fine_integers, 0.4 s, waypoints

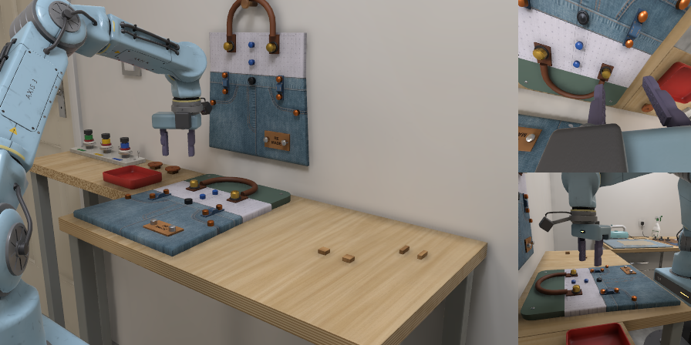R 625 210 116, 0 0 -100, -52 85 0, 50. Camera -172 -667 393, 74 62 -27, 64 -77 -1
62478,20990,11607,-8500,30203,2,4953

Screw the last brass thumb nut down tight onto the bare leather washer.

56973,20938,15091,-8490,30234,12,4953
